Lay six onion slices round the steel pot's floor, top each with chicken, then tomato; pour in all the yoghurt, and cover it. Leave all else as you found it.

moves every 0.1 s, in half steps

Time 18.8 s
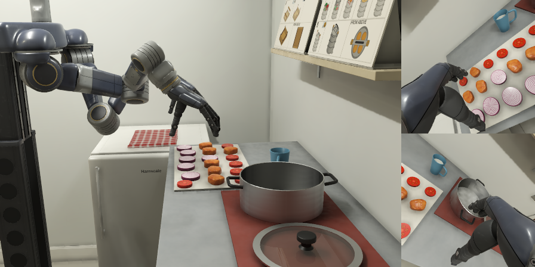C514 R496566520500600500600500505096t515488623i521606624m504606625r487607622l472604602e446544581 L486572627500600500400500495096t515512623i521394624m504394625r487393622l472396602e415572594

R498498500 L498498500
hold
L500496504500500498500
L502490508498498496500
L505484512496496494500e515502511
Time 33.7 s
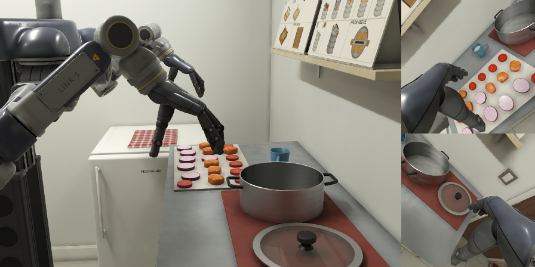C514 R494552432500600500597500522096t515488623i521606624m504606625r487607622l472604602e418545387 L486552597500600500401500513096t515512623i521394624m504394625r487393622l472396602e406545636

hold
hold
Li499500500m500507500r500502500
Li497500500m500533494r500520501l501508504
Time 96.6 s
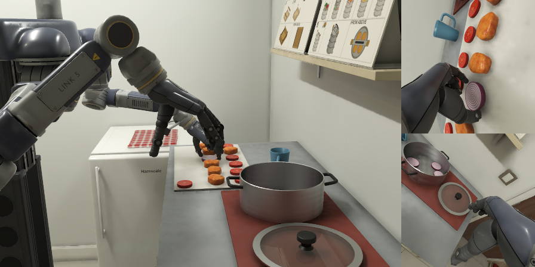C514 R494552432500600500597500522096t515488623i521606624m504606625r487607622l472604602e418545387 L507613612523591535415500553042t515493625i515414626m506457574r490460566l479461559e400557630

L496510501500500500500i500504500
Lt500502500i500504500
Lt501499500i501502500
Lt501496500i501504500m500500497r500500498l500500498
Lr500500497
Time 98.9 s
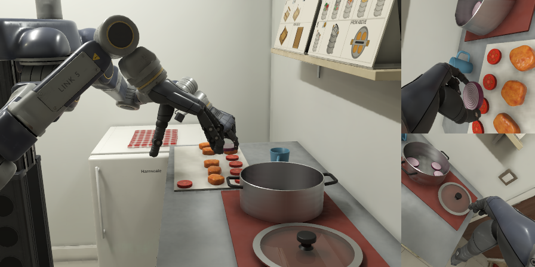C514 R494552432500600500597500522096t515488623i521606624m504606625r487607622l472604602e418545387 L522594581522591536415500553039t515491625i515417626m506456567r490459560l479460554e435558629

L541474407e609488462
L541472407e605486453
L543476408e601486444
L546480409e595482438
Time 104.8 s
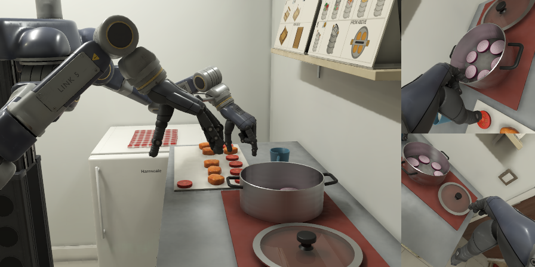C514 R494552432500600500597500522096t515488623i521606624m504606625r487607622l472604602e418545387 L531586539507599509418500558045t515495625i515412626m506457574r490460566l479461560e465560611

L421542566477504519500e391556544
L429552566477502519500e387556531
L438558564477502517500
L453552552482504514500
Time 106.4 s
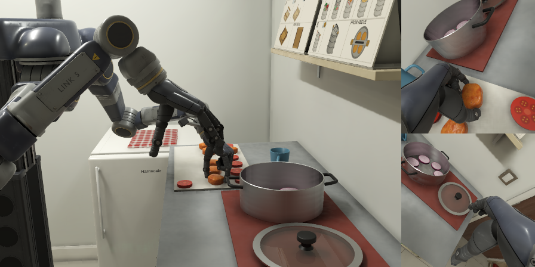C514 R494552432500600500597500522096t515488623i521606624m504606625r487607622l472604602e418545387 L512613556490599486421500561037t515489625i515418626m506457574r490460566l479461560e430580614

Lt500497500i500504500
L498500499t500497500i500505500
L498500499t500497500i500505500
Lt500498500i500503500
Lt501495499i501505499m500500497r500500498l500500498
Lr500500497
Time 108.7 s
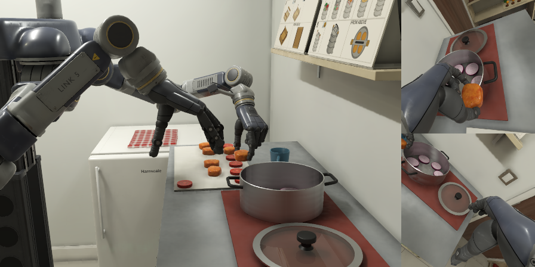C514 R494552432500600500597500522096t515488623i521606624m504606625r487607622l472604602e418545387 L533585527483598493458499591033t515487624i515422625m506456567r490459559l478459554e475555602

L543504414499530498500
L532504432501524498500e547468423
L521502452501518498500
L510500478
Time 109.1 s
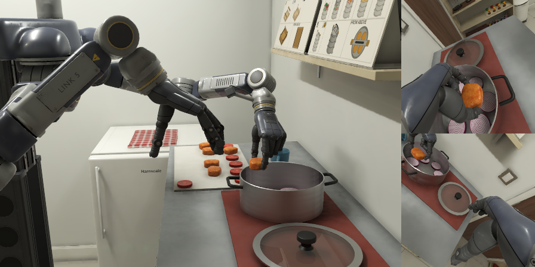C514 R494552432500600500597500522096t515488623i521606624m504606625r487607622l472604602e418545387 L540586512483598496475499597033t515487624i515422625m506456567r490459559l478459554e486549585

L501498496498502499500
hold
hold
hold
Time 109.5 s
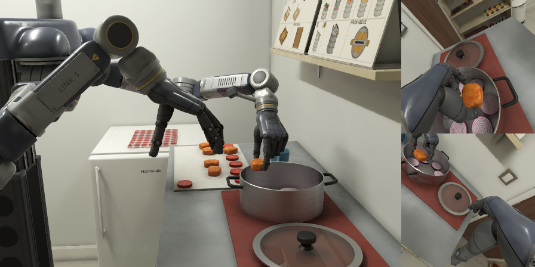C514 R494552432500600500597500522096t515488623i521606624m504606625r487607622l472604602e418545387 L541586511483598496477500597033t515487624i515422625m506456567r490459559l478459554e486549584

hold
L495522503
L491546504
L487566503
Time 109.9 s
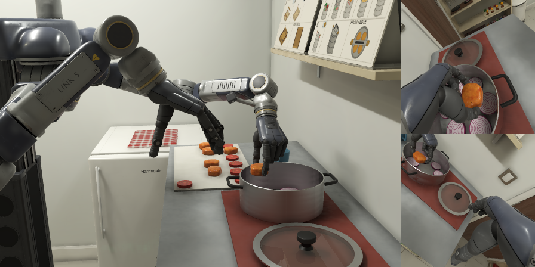C514 R494552432500600500597500522096t515488623i521606624m504606625r487607622l472604602e418545387 L540591511483598496477500597033t515487624i515422625m506456567r490459559l478459554e485552584

L487576503
L487572503e485530500
L489556501
L493536502
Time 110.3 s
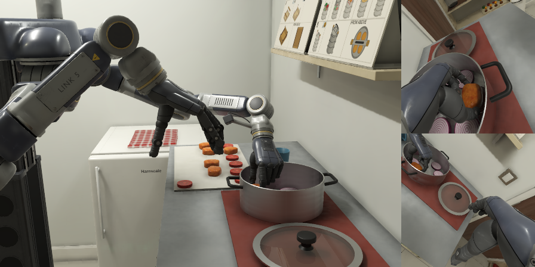C514 R494552432500600500597500522096t515488623i521606624m504606625r487607622l472604602e418545387 L538605511483598496477500597033t515487624i515422625m506456567r490459559l478459554e482559584

L493524502t501495500i500504500r500499500
L498510501t500498500i500501500
L499502502t500501500i500499500r500501500
Lt500502500i500498500r500501500
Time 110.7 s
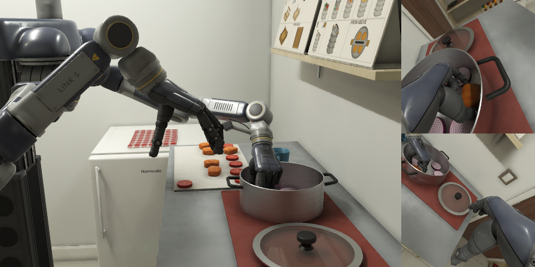C514 R494552432500600500597500522096t515488623i521606624m504606625r487607622l472604602e418545387 L538609511483598496477500597034t515487625i515421625m506456567r490459559l478459554e481560584

Lt500504500i500497500
Lt500504500i500497500
Lt500502500i500497500m500500501r500500501l500500501
Lm500501504r500500502l500500502
Lm500501505r500501503l500500503
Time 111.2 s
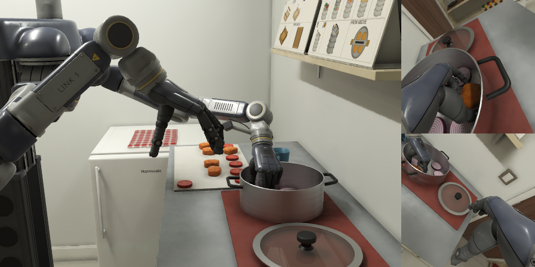C514 R494552432500600500597500522096t515488623i521606624m504606625r487607622l472604602e418545387 L538609511483598496477500597040t515491625i515417625m506456569r490460561l478460555e481560584

Li500499500m500500505r500501503l500500502
Lm500500504r500501503l500500502
hold
Lr500500502l501500501
L498494501r500499502l501501502
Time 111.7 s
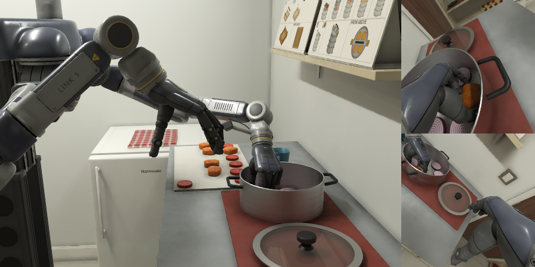C514 R494552432500600500597500522096t515488623i521606624m504606625r487607622l472604602e418545387 L538609511483598496477500597040t515491625i515416625m506456574r490461564l478460557e481560584

L498474501
L501448502
L510422503
L515406504t500504500i500496500e523450500
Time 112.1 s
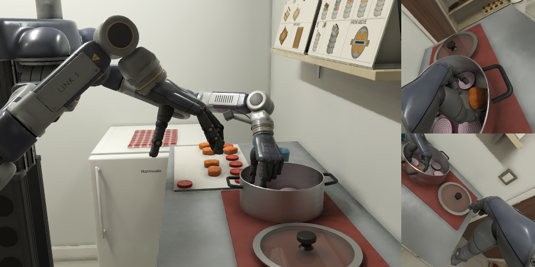C514 R494552432500600500597500522096t515488623i521606624m504606625r487607622l472604602e418545387 L539599511483599496477500597040t515491625i515416625m506456574r490460566l479461559e483556584

L512408518500498500500e518450511
L503420538500494500500
L487454567500490500500
L471488589500488500500i500499500
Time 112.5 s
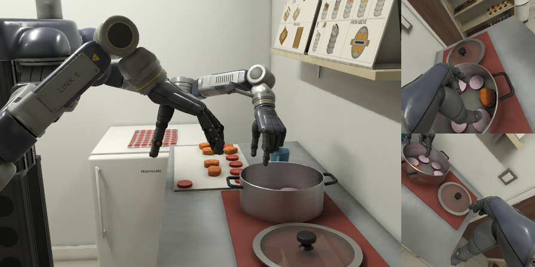C514 R494552432500600500597500522096t515488623i521606624m504606625r487607622l472604602e418545387 L541584516484599496474500597045t515494625i515412625m506456574r490460566l479461559e483549591

L464506600499488502500e451526576
L462508600499488502500e446524573
L460512597500488500500e439526567
L457518594500488500500e433530559
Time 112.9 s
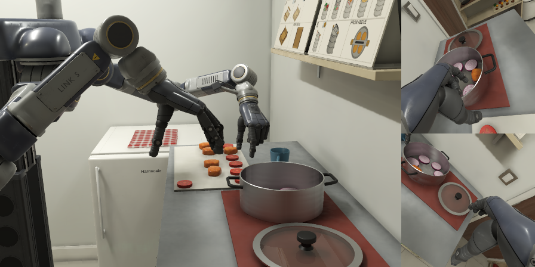C514 R494552432500600500597500522096t515488623i521606624m504606625r487607622l472604602e418545387 L533585537484599494465500594046t515495625i515412625m506456574r490460566l479461559e471556608

L454526589500488500500e429532552
L451530586500488500500e424534544
L449536584499488502500e420536537
L446540581501488502500
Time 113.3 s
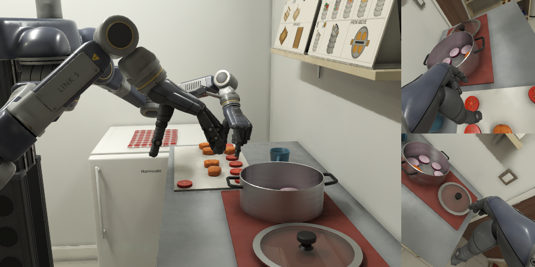C514 R494552432500600500597500522096t515488623i521606624m504606625r487607622l472604602e418545387 L522592559485599492455501589046t515495625i515412625m506456574r490460566l479461559e453564618

L446540579502488501500
L450538574500488500500
L460530560500490500500
L471520542502494501500
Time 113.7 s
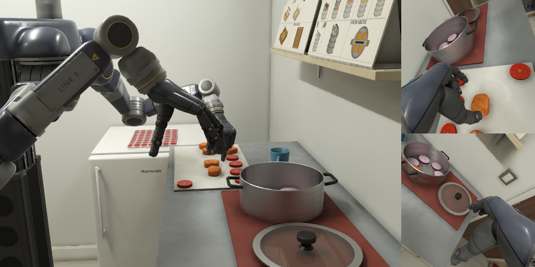C514 R494552432500600500597500522096t515488623i521606624m504606625r487607622l472604602e418545387 L511600574486599490447501585046t515495625i515412625m506456574r490460566l479461559e436571620

L484510521502496501500
hold
hold
hold
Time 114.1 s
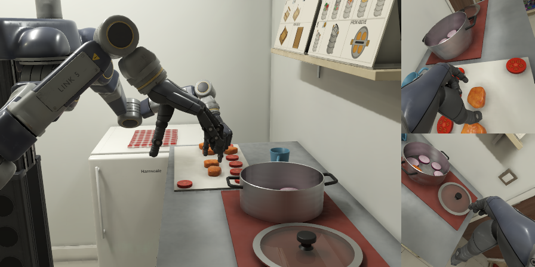C514 R494552432500600500597500522096t515488623i521606624m504606625r487607622l472604602e418545387 L510602577486599491445500584046t515495625i515412625m506456574r490460566l479461559e433572620

hold
L498500501
L499510498t500498500i501503500e501498502
L502526492t500495500i501506500m500500498r500499498l500500498
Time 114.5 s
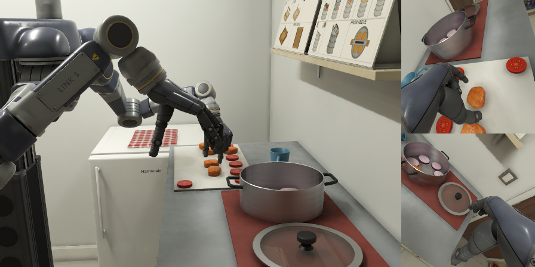C514 R494552432500600500597500522096t515488623i521606624m504606625r487607622l472604602e418545387 L510603576486599491445500584045t515494625i515413625m506456574r490460566l479461559e433572621

L504538491t500496500i500505500m500500501r500500501l500501500
L502542492498500501500t500496500i500505500m500500501r500500501
L499538498t500497500i500505500
L498530499t500497500i500505500
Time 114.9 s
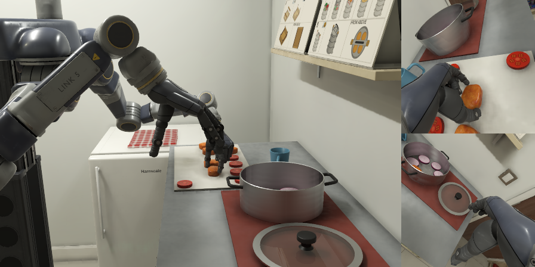C514 R494552432500600500597500522096t515488623i521606624m504606625r487607622l472604602e418545387 L511612575485598490446500584036t515489625i516420625m506456574r490460566l478461559e433575618

L498516501t500497500i500505500
L498506501t500497500i499500500
Lt499500500i500501500
Lt500496500i500506500m500500498r500500498l501499499
Li501507499m500500497r500500497l501499498
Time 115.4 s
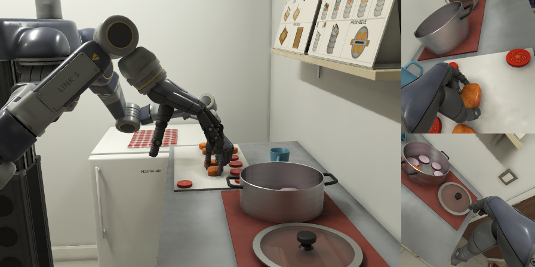C514 R494552432500600500597500522096t515488623i521606624m504606625r487607622l472604602e418545387 L511613575485598490445500584034t515488625i515422626m506456574r490460566l479461559e432576617

Lt500494499i500507499m500500497l501500497
Lm500500497r500500497l500500497
Lm500500497r500500497
L498498499t500494500i501506500m500500497r500500497l500499498
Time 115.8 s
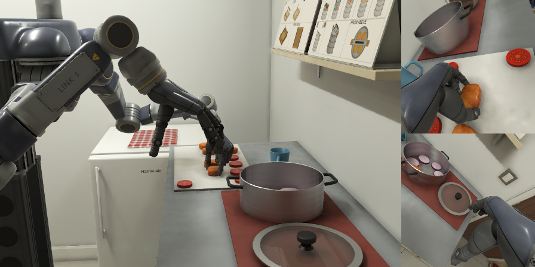C514 R494552432500600500597500522096t515488623i521606624m504606625r487607622l472604602e418545387 L511613575485598490445500584033t515487624i515423625m506456569r490460561l479461555e432576617

Lm500500497r500499498
hold
hold
L498492501m500500499r500499499l500499499
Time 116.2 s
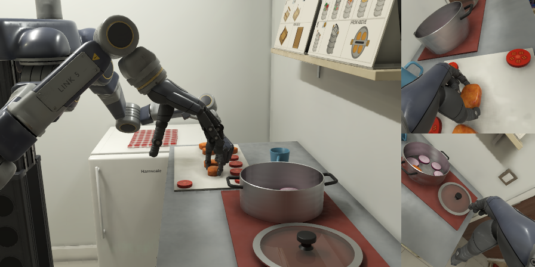C514 R494552432500600500597500522096t515488623i521606624m504606625r487607622l472604602e418545387 L511613575485598490445500584033t515488624i515424626m506456567r490459560l479460554e432576617

L498480499
L501456496
L507438487e523472516
L522432464500494500500e540468514
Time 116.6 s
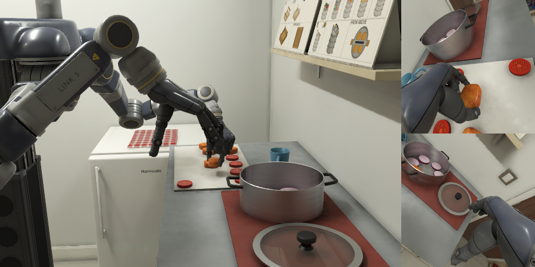C514 R494552432500600500597500522096t515488623i521606624m504606625r487607622l472604602e418545387 L512603573485598490445500583033t515487624i515424626m506456566r490458559l478459553e435573619

L538436442500488500500
L546442425500486500500
L552446420500486500500
L551452416501486498500
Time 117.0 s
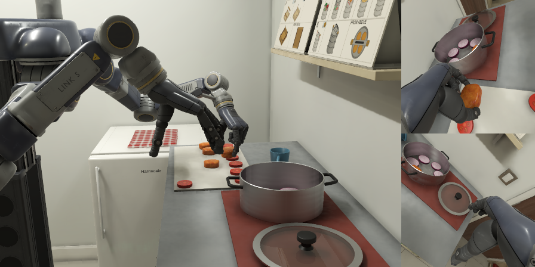C514 R494552432500600500597500522096t515488623i521606624m504606625r487607622l472604602e418545387 L523591557486598489437500577033t515487624i515424626m506456566r490458559l478459553e449567618

L549458414501486498500e573466473
L544470410500484500500e571468467
L541480405498482499500e567476457
L538490400499482498500e561484450
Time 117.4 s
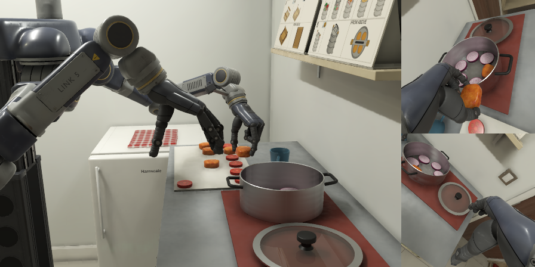C514 R494552432500600500597500522096t515488623i521606624m504606625r487607622l472604602e418545387 L534585536487598487428500569033t515487624i515424626m506456566r490458559l478459553e465560611

L536498400501484498500e558484443
L534502399500484500500e555482438
L532504399498484499500e552482433
L532502401499482498500
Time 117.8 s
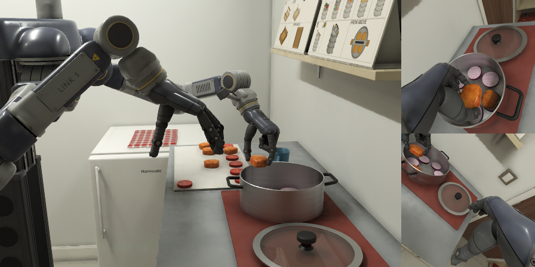C514 R494552432500600500597500522096t515488623i521606624m504606625r487607622l472604602e418545387 L542586513489598486420500560033t515487624i515424626m506456566r490458559l478459553e477556597

L531502405501484498500
L526502424501488498500
L518502447501490498500
L508500475
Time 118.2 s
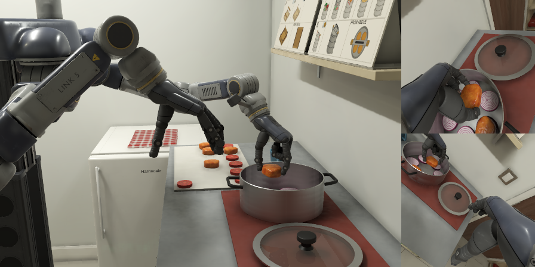C514 R494552432500600500597500522096t515488623i521606624m504606625r487607622l472604602e418545387 L547586498490599486415499553033t515487624i515423626m506456566r490458559l478459553e485553583

hold
hold
L497498503498500499500
L498502501
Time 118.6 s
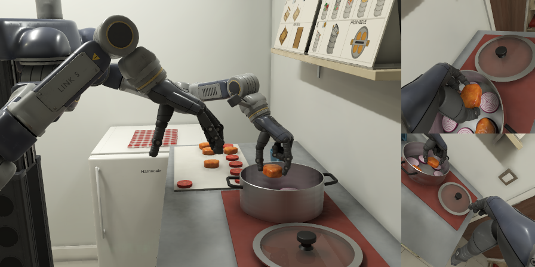C514 R494552432500600500597500522096t515488623i521606624m504606625r487607622l472604602e418545387 L548586498491598485415500553033t515487624i515423626m506456566r490458559l478459553e485553582

L497520497
L495542495e495514497
L492566492e491524494
L490578489
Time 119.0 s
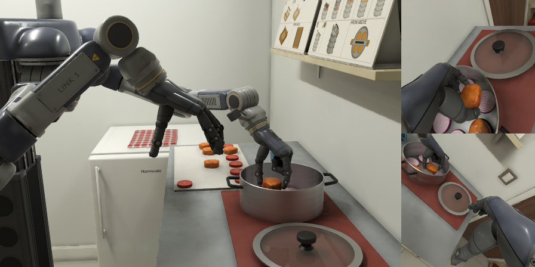C514 R494552432500600500597500522096t515488623i521606624m504606625r487607622l472604602e418545387 L547597496491598485415500553033t515487624i515423626m506456566r490458559l478459553e484556582

L490570489
L494554492t502494500
L497536497
L496524501t501495500i500504500
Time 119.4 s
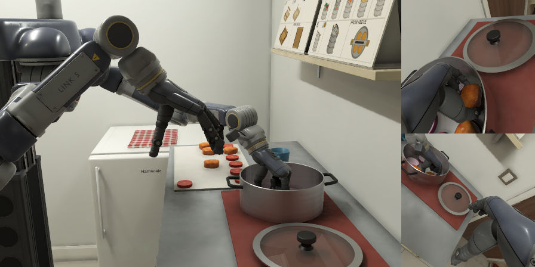C514 R494552432500600500597500522096t515488623i521606624m504606625r487607622l472604602e418545387 L546608494491598485415500553033t516487625i515423626m506456566r490458559l478459553e481562579

Lt499498500i500501500
L498502501t499501500i500499500
Lt499503500i500498500
Lt499504500i500497500
Lt500504500i500497500
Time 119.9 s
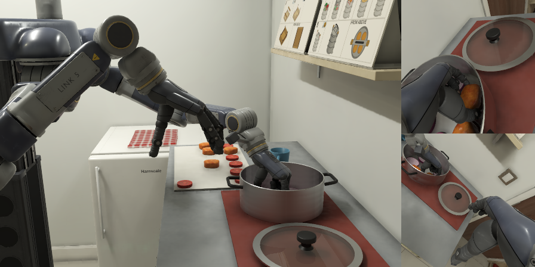C514 R494552432500600500597500522096t515488623i521606624m504606625r487607622l472604602e418545387 L546609494491598485415500553038t515491625i515420626m506456566r490458559l478459553e481563579

Lt500501500i500496500m500500502r500500502l500500501
Lt500499500m500500505r500502503l500502503
Lt500498500m500500506r500502503
Lm500500505r500502503l500500502
Lr500500502l500500502
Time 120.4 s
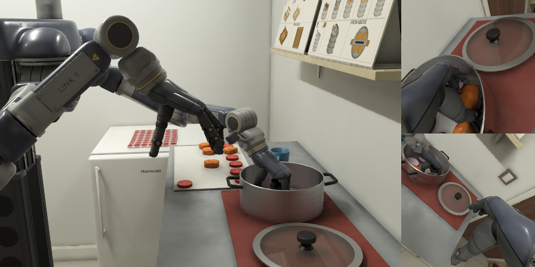C514 R494552432500600500597500522096t515488623i521606624m504606625r487607622l472604602e418545387 L546609494491598485415500553039t515490625i515417626m506457572r490461563l478461556e481563579

Lm500500502r500500502l501501502
Ll501501503
L497494503r500500502
L499472504
L500442506r500499501e513472507
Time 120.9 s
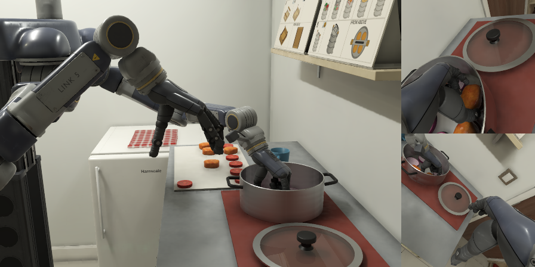C514 R494552432500600500597500522096t515488623i521606624m504606625r487607622l472604602e418545387 L546607494491598485415500553038t515490625i515417626m506457574r491461566l479461560e481562579

L505416514e517460513
L508402525t500505500i500495500e518456517
L503408544e508464531
L493426566500498500500e496476547
